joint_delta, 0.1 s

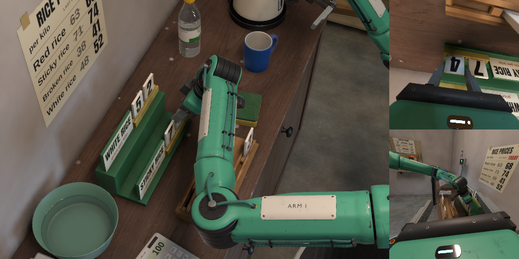R joints 9 34 22 129 -69 76 -49, 444 -255 309, 32 95 -7, 92 -29 28, 110. L joints 74 14 -83 92 46 -84 73, 664 -33 91, 50 -3 -86, 7 100 1, 53. Torso joints 601. Camera 306 908 1316, 20 -58 -79, -95 -33 0

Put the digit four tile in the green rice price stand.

R500500500500500500500500 L510504510528510474509500
